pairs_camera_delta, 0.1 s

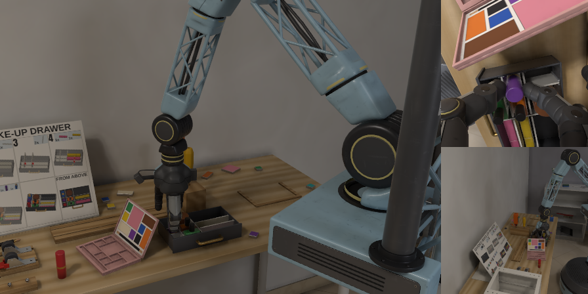R -133 203 1440, -3 93 38, -20 -38 90, 19, tips 0 -22 176, 30 94 176, 0 20 178, -30 94 176. Base. Camera 782, 3 -93 -36

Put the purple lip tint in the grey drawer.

position x=+0 y=+0 z=+0 grip=+3 thumb thumb_x=+0 thumb_y=-1 thumb_z=+0 index index_x=+0 index_y=+0 index_z=+0 middle middle_x=+0 middle_y=+1 middle_z=+0 ring ring_x=+0 ring_y=+0 ring_z=+0 | base forward=+0 left=+0 turn_left=+0.0
